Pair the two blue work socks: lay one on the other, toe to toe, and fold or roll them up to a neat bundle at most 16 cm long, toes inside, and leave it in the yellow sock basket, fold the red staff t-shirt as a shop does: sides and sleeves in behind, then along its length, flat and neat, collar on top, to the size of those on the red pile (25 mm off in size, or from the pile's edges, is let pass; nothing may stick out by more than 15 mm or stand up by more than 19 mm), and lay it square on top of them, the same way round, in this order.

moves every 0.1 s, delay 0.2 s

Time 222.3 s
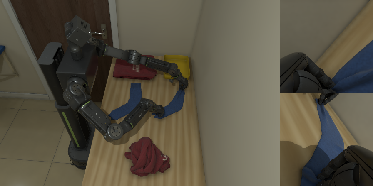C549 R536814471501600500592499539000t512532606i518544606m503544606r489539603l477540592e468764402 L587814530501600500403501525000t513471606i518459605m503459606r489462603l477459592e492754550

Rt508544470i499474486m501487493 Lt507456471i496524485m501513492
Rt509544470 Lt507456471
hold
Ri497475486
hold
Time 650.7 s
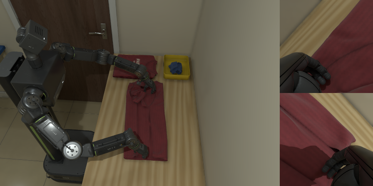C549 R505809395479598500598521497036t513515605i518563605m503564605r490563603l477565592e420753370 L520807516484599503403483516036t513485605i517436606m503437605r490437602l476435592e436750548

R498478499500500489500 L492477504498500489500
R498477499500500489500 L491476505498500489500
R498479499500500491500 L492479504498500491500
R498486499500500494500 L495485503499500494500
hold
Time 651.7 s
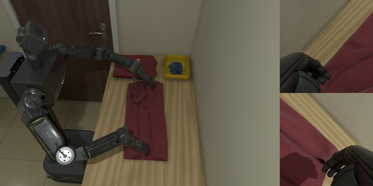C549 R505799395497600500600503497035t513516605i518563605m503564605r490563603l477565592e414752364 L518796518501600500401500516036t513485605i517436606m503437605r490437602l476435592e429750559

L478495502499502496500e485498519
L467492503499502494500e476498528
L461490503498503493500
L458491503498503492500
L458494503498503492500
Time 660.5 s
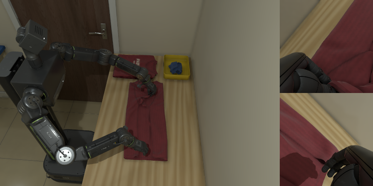C549 R505799395497600500600503497035t513516605i518563605m503564605r490563603l477565592e414752364 L523809509484599505405483527000t513465606i517455606m503458606r489461602l476459592e440746542

L510499497498500495500t500519499i501483499m500479500r499479501l501477500
L510498497498500494500t500521499i500483499m501484499r500487500l502484499
L510498498498500494500t500511499i500492499m500493499r501492499
L507498498498500493500t500504500l501497499
L505497498498500493500
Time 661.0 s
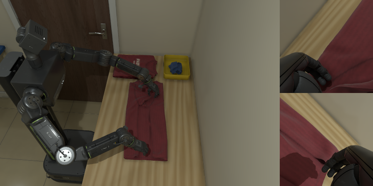C549 R505799395497600500600503497035t513516605i518563605m503564605r490563603l477565592e414752364 L528808508491600502404491528036t513485604i518437605m503437605r489439602l477436592e441746540

L501494499498500492500e497500510
L497489500498500491500t500499500r500499500
L494482501497500490500
L491477500497500490500
L491476500496500490500
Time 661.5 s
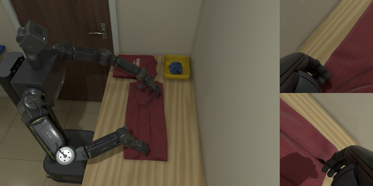C549 R505799395497600500600503497035t513516605i518563605m503564605r490563603l477565592e414752364 L529805508503600500404503528036t513485605i518437605m503436605r489436602l477435592e439746545

L492479500497500491500
L494485501
hold
L498497500
hold
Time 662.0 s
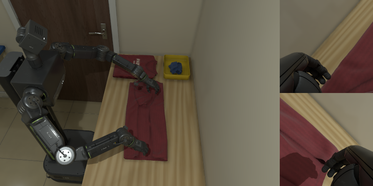C549 R505799395497600500600503497035t513516605i518563605m503564605r490563603l477565592e414752364 L527798508514599496405514527035t513485605i518437605m503436605r489436602l477435592e435746554

hold
R496499505500497500500t500495500i500505500m500504500r500505500l500504500 L498499499500502500500t500505500i500496500m500496500r500496500l500496500
R494499510500494500500 L497499499500503500500
R492499514500491500500i500504500e500498498 L496500499500504501500t500504500
R491499517500489499500 L496500499500505501500
R491499518500487499500 L496500499500505501500
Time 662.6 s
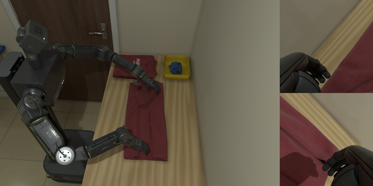C549 R504799397497600500600503502044t513511605i518568605m503567605r490568603l477569592e414752363 L527798507513599496406514530043t513489605i518433605m503433605r489433602l477431592e435746554

R490500521500486499500 L496499498500506501500
R489500522500486500500 L495499498501506501500
R488500523500485500500 L495500498501507501500
R488500524501484500500 L495500498501507501500
R488500525501483499500 L495500498500508502500
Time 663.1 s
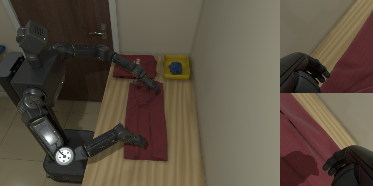C549 R500799406498600499598502522044t513511605i518568605m503568605r490568603l477569592e413752363 L525798507511599496408512538044t513489605i518433605m503433605r489432602l477431592e435745554

R487499526501482499500 L495499497500508502500
R487499527501482499500 L494499497501508502500
R486499528501481499500 L494500497501508501500
R486500529501481499500 L494500497501508501500
R486500529500480500500 L494500497501509501500
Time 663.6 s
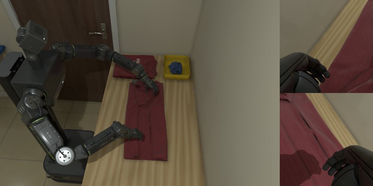C549 R495799417499600500589501546044t513511605i518568605m503568605r490568603l477569592e413753363 L524798506508600496413509549044t513489605i518433605m503433605r489432602l477431592e435745554

R486500530501480500500 L494500497501509502500
R486500530501479500500 L493500497501509502500
R485500531501479499500 L493500497501509502500
R485499531501479499500 L493500496501509502500
R484499531501479499500 L494500497501509501500
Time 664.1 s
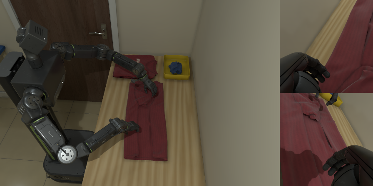C549 R489800431500600500568500573044t513511605i518568605m503568605r490568603l477569592e415754366 L521799504505600496421506561044t513489605i518433605m503433605r489432602l477431592e435745554

R484500531501479500500 L494500497501509501500
R484500531501479500500e511499513 L494500497501510501500e504497495
R485500531501479500500 L493500497502510502500
R486499531501479500500 L493499496502509502500
R485500530501479500500 L493500496502509501500
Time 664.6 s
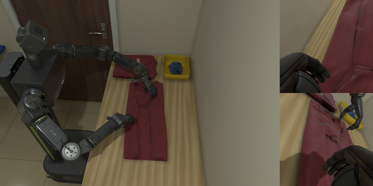C549 R483800443501600501546498589044t513511605i518568605m503568605r490568603l477569592e419754371 L519799503503600497429504570044t513489605i518433605m503433605r489432602l477431592e436744553

R485499530501480500500 L494500496501509501500
R485500530501480500500 L494500497501509501500
R486500529501480500500 L494500497501509501500
R487500529501481499500 L494500497502508501500
R487499528501481500500 L494499497502508501500
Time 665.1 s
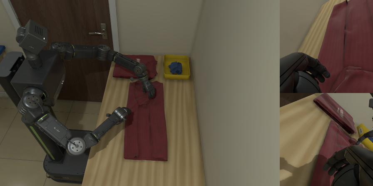C549 R477800456500600503517497599044t513511605i518568605m503568605r490568603l477569592e424755378 L517800502501600499439501579044t513489605i518433605m503433605r489432602l477431592e437744552

R487499527501482500500 L494499497502508501500
R487499526501482500500 L494499497501508501500
R487500525501483500500 L494500497501508501500
R488500524501484500500 L495500497501507501500
R489500522501485500500 L495500497502506501500
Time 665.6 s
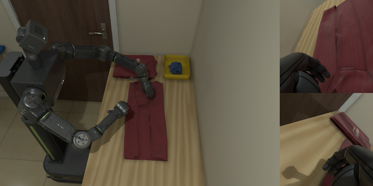C549 R472800468499600504490496599044t513511605i518568605m503568605r490568603l477569592e428756388 L515800501499600502449498586044t513489605i518433605m503433605r489432602l477431592e438744550

R489499521501486500500 L495499497502506501500
R490499519501487500500 L495499497501506501500
R490499518501487500500e509493518 L495500497501506500500
R491499517501488500500e510491516 L496500497501505500500
R492499514500490500500e510490515 L496500498501504500500
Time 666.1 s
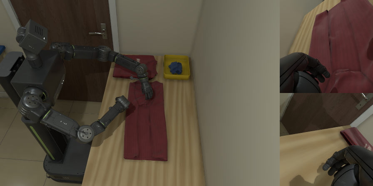C549 R467800477498600505468495594044t513511605i518568605m503568605r490568603l477569592e431756396 L513800500498600504458496591044t513489605i518433605m503433605r489432602l477431592e438744549

R495499509500494500500e506494510 L497499498501503500500
R497499504500497500500
L498499499
hold
hold
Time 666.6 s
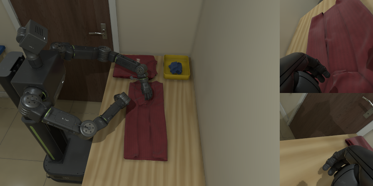C549 R466800481497600505461495592044t513511605i518568605m503568605r490568603l477569592e433753400 L513800499499600505461495592044t513489605i518433605m503433605r489432602l477431592e439744548

B503498496
B509492485
B519483470
B528475455
B535468443
B539463435
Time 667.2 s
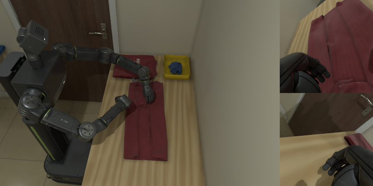C549 R471800469498600505467495594044t513511605i518568605m503568605r490568603l477569592e434753386 L519800485499600504467496594044t513489605i518433605m503433605r489432602l477431592e453744533

L498498500500500500500 B541460431
B541460432
B538463436
B533469445
B526476457
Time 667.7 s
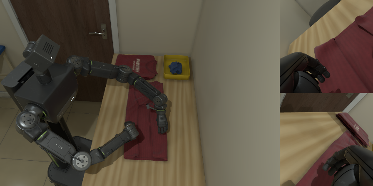C549 R487800416499600506491494599044t513511605i518568605m503568605r490568603l477569592e430753345 L538800419500600505491495599044t513489605i518433605m503433605r489432602l477431592e484744484

B518484471
B508493487
hold
hold
R499504502t500502500i500499500r500497500l500497500 L499504502t500497500m500501500r500503500l500503500 B500500500
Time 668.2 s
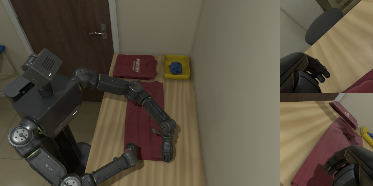C549 R490800390500600506502494600044t513511605i518568605m503568605r490568603l477569592e426753330 L540800388500600505502495600044t513489605i518433605m503432605r489432602l477431592e493744464

R499509499t500508499i500496500m500498500 L500509499t500493499i500503500m500502499
R498515499t500503500i500498500l500498500 L501514499t500497500i500502500m500502500r500502500l500502500
R498516502t500506499i500497500m500498500 L501516502t500496500i500502500
R497517504499500499500t500498500i500499500m500498500 L500516504t500502500m500501500
R497516504 L499516504m500501500
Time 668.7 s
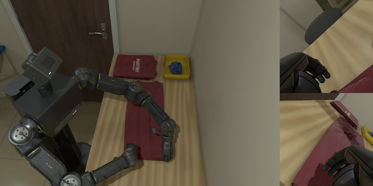C549 R489804391500600506502494600037t513516605i518565605m503566605r490565603l477567592e426755332 L540804389500600505502495600037t513484604i518435605m503434605r489435602l477433592e492746462

R498516501 L499515502t500502500
R499514500t500499500 L499514500
R498513500 L499512500
R498512500 L498511500
R498510500 L498510500
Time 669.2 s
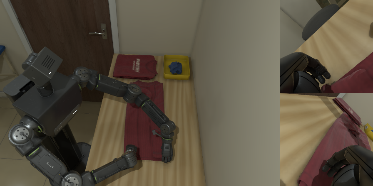C549 R489810392500600505502495600038t513514604i518564605m503564605r490565603l477567592e426758334 L541810390500600505503495600038t513486604i518435605m503435605r489435602l477433592e491748460

R499508500 L498508500
R499505500 L499505500
hold
Rm500501500
hold
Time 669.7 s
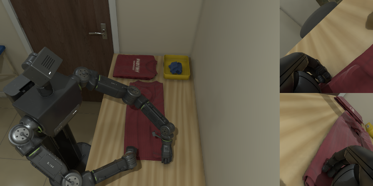C549 R489814392500600505502495600037t513514604i518564605m503564605r490565603l477567592e425759335 L541814390500600505502495600038t513486604i518435605m503435605r489435602l477433592e490750458

Ri499501500
Rm501501501
Ri499501501
Rt500505500i500496501m500496501r500494500l500495500 Lt500495500i500504500m500505500r500505500l500506500
R499502499 L499501500
R499502498i500494500m500495500r500494500l500495500 L499501499i500504500m500505500r500505500
R499502497t500504500i500492499m500495500r500494500l500495500 L499501498t500495500i500504500m500505500r500505500l500505500
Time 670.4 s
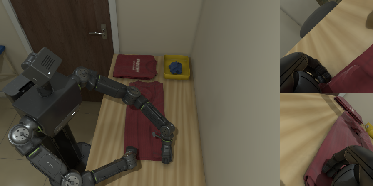C549 R489814392501600505502495600033t513517604i517563606m503562605r490561603l477563592e425759335 L541814390500600505502495600034t513485604i518438605m503439605r489438602l477438592e490750458

R499502496t500504500i500492499m500495500r500494500l500495500 L498501497i500504500m500505500r500505500l500505500
R499502496t500504500i500493499m500495500r500494499l500495500 L498501497t500495500i500504500m500505500r500505500l500505500
Rt500504500i500494500m500495500r500494499l500495500 L498502497t500494500i500504500m500505500r500505500l500505500
Rt500504500i500494500m500495500r500494500l500495500 Li500504500m500505500r500505500l500505500
Rt500505500i500494500m500495500l500495500 Lt500498500i500504500m500505500r500505500l500505500
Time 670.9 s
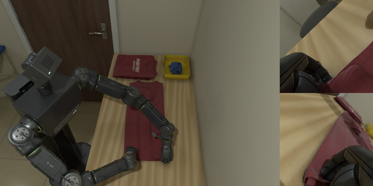C549 R489814391501600505502495600022t513522605i518556606m503557605r490552602l476556592e425759335 L541814389500600505502495600027t512484605i517444605m503446605r489446602l477445592e490750457

Rt500505500i500492499m500495500r500495500l500495500 Li500504500m500506499r500506500l500505500
R499503498t500505500i500492499m500494500r500494500l501494500 Li500504500m500506499r500506500l500505500
Rt500505500i500492499m500494500r500494500l501494500 Li500504500m500505500r500506500l500505500
Rt500506500i500493500m500495500r500495500l500494500 Li500505500m500505500r500506500l500505500
Rt500506500i500493500m500494500r500494500l500495500 Li500505500m500505500r500506500l500505500
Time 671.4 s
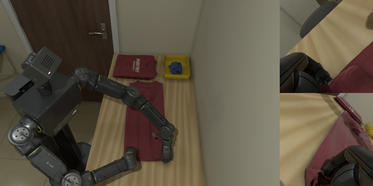C549 R489814391501600505502495600009t513528605i518549606m503550606r489544603l477547592e425759335 L541814389500600505502495600021t512485605i517450605m503453605r489454603l477453592e490750457

Rt500507500i500498499m500494500l500495500 Li500505500m500506500r500506500l500505500
Ri500499498m500496499r500496499l500496500 Li500506500m500506500l501505500
Rt501515495i499490497m500496498 Li500506499m500506499
Rt502525490i499484494m501493497 Li500507498
Rt503533484i498478491m501491496 Lt501488499i500503499
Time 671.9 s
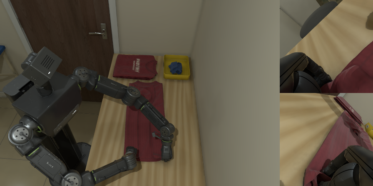C549 R489813391501600505502495600004t513530606i518547607m503546606r489539603l476540592e425759335 L541814389500600505502495600014t512485605i518457606m503460606r489461603l477460592e490750457

R498503499 Lt502477495i499506497m501505497
Ri494484492 Lt503468490i499510495m502507496
Ri497483492 Lt503469488i499512494m502507496
hold
L499500500t503474490
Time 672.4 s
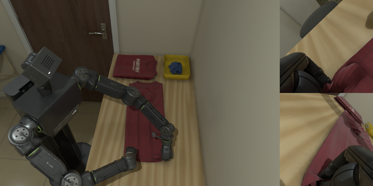C549 R489814391501600505502495600001t512530606i519543606m503545605r489539603l476540592e425759335 L541814389500600505502495600001t513475604i516461604m504463605r489462603l477461592e490750457

R499499499 L499497499t503473489i500512494
R499494498 L499492498i499513494
R499489497 L498487497
R498484496 L498483497t503474489
R497481496 L497481496t503473489i498514493
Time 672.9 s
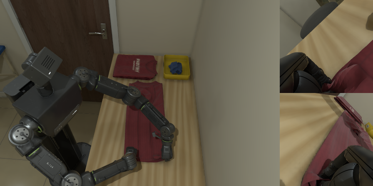C549 R489812390500600505502495600001t512530606i518543606m503545605r489540603l476540592e425758334 L541812388500600505502495600000t513473604i518462604m502463605r489462603l477461592e491749458

R498481496 L498481496
R498483496 L498483496
R499486497 L498486497
R499491498 L498491498
hold
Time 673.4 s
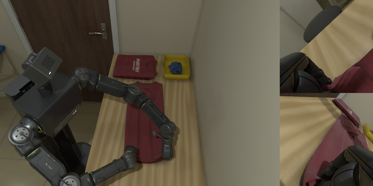C549 R489805389500600505502495600001t512530606i518543606m503545605r489540603l476540592e425756331 L541805386500600505502495600000t513473604i517461604m502462605r489462603l477461592e492746459

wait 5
R498500499 L498499499
hold
hold
R498499499
hold
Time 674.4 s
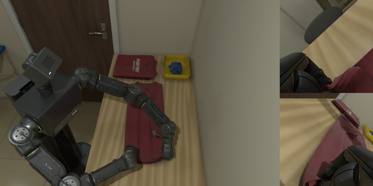C549 R489804388500600505502495600001t512530606i518543606m503545605r489540603l476540592e425755330 L540804386500600505502495600000t513472604i517461604m502462605r489462603l477461592e492746459

hold
R499499499 L498498500
R499496498 L498495498
R499492496 L498491496
R498488493e502492494 L498488494
R498486492e501490492 L498485492
R498484491500499500500e502486490 L499484491
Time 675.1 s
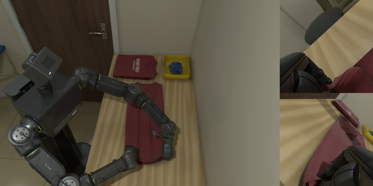C549 R489802387500600505502495600001t512530606i518543606m503545605r489540603l476540592e425754329 L540802385500600505502495600000t513472604i517461604m502462605r489462603l477461592e492745459

R498482490e503483489 L499482490
R498481489e502484490 L499481490
R498480489e501486491 L498480490
R499480489e501485491 L498480490
R498480491e502482490 L498479491
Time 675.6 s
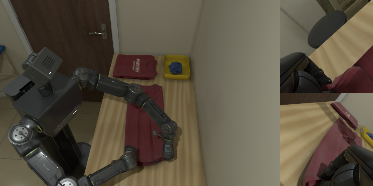C549 R489795383500600505502495600001t512530606i518543606m503545605r489540603l476540592e425748324 L541795381500600505502495600000t513472604i517461604m502462605r489462603l477461592e494742457

R498480491e502483491 L499479491
R498480492 L498479492
R498479493 L498478494e503487495
R498478494e502484494 L498478495
R498477495e502480493 L499477496
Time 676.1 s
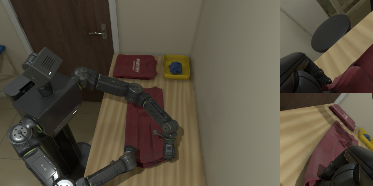C549 R488787379500600505502495600001t512530606i518543606m503545605r489539603l476540592e425742320 L540787377500600505502495600000t513472604i517461604m502462605r489462603l477461592e495738455

R499477495499500500500e503479494 L498477495499500500500
R498476496e502482495 L498475495
R498475496e503481496 L498474496
R498474496499500501500e503478496 L498473497499500500500
R499473495e502477496 L498473497498500500500
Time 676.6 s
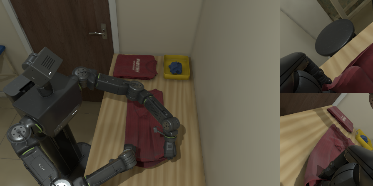C549 R488777377500600504502496600001t512530606i518543606m503545605r489539603l476540592e425734317 L540777375500600504502496600000t513472604i517461604m502462605r489462603l477461592e496733454

R499474496498500500500e503475497 L498474497
R498474497e502475497 L499474496498500500500
R498475497498500500500e503478499 L499475496
R498476497e501483499 L498476497
R499478497e500482499 L498477498499500500500
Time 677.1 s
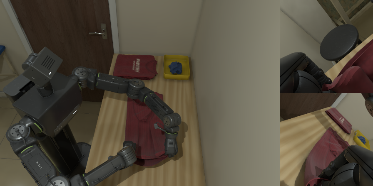C549 R488765375500600501502499600001t512530606i518543606m503545605r489539603l476540592e426723315 L540765373500600502502498600000t513472604i517461604m502462605r489462603l477461592e497729454

R499480497499500500500e502479500 L498479498498500500500
R499482498 L498481498
R498484498499500500500 L498484498
R498489499
hold
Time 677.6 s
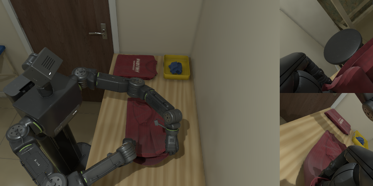C549 R488758374500600500502500600001t512530606i518543606m503545605r489539603l476540592e426716315 L540758372500600500502500600000t513472604i517461604m502462605r489462603l477461592e497725453

hold
L499498501
R499499500
hold
hold
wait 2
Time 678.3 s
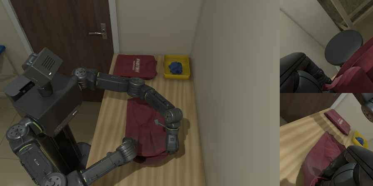C549 R488757374500600500502500600001t512530606i518543606m503545605r489539603l476540592e426715315 L540756372500600500502500600000t513472604i517461604m502462605r489462603l477461592e498725453

hold
B498505500
B493514500
B487524500
B482534500
B478543500
B475550500
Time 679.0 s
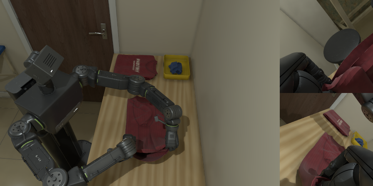C549 R488757387500600500502500600001t512530606i518543606m503545605r489539602l476540592e426715326 L540756385500600500502500600000t513472604i517461604m502462605r489462603l477461592e498725464

L499500501 B472555500
B471557500
B471558500
B471556500
B473553500
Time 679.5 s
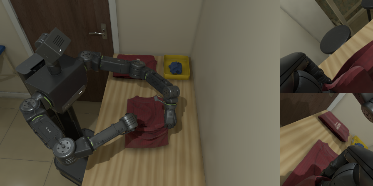C549 R489757418500600500502500600001t512530606i518543606m503545605r489539602l476540592e427715359 L541756416500600500502500600000t513472604i517461604m502462605r489462603l477461592e499725497

B476547501
B480540500
B484531500
B489521500
B495510500
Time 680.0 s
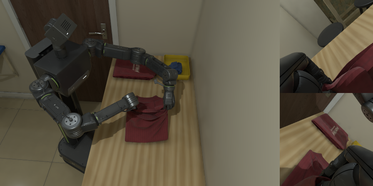C549 R490757447500600500502500600001t512530606i518543606m503545605r489539602l476540592e427715385 L542757445500600499502501600000t513472604i517461604m502462605r489462603l477461592e499725523

hold
hold
hold
hold
hold
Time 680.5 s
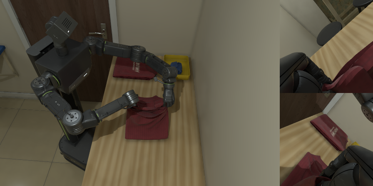C549 R490757447500600500502500600001t512530606i518543606m503545605r489539602l476540592e428715388 L542757445500600500502500600000t513472604i517461604m502462605r489462603l477461592e499725526

hold
hold
hold
hold
hold
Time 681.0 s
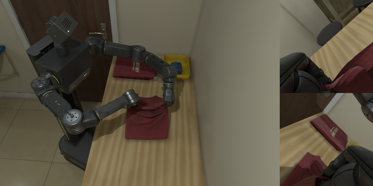C549 R490757448500600500502500600001t512530606i518543606m503545605r489539602l476540592e428715388 L542757446500600500502500600000t513472604i517461604m502462605r489462603l477461592e499725526

hold
R498500505 L498500506
R498500510 L498500511499500500500
R498501516499500500500 L499501517498500500500
R498501520 L499501521497500500500
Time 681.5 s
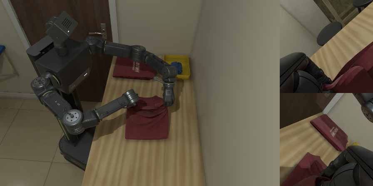C549 R490757449500600500502500600001t512530606i518543606m503545605r489539602l476540592e428715389 L542757447500600500502500600000t513472604i517461604m502462605r489462603l477461592e499725528

R498501523498500500500 L499501523497500500500
R497501523 L499501524497500500500
R497502523498500499500 L499502524497500500500
R498503522 L499503523497500500500
R498505521498500500500 L499505522496500500500
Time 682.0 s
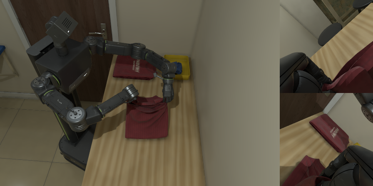C549 R489758458500600497502503600001t512530606i518543606m503545605r489539602l476540592e431714392 L542758456500600495502505600000t513472604i517461604m502462605r489462603l477461592e499728539

R498508520498500500500 L499509521496500501500
R498512520497500500500e509500512 L499513520495500501500
R498517519497500500500e510501513 L498517520495500500500e494511522
R498521519497500500500 L498520519495500500500
R498523518497500500500 L498522519495500500500
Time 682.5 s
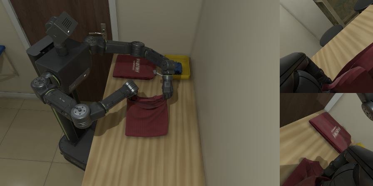C549 R489762466500600494502506600001t512530606i518543606m503545605r489539602l476540592e435714397 L542762465500599488502512599000t513472604i517461604m502462605r489462603l477461592e497733549

R498523518497500499500 L498524517495500500500
R499523516497500499500 L498523516495500500500
R498520514497500499500 L498521514496500501500
R498517512498500500500 L498517512496500501500
R498510507 L499510508
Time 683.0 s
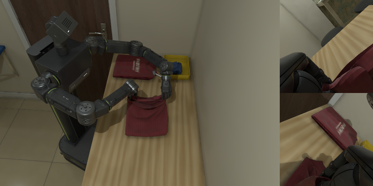C549 R489772474500599489502511599001t512530606i518543606m503545605r489539602l476540592e439718403 L542772472500598481502519598000t513472604i517461605m502462605r489462603l477461592e494738557

L499505504
R498501501
L498499500
hold
hold
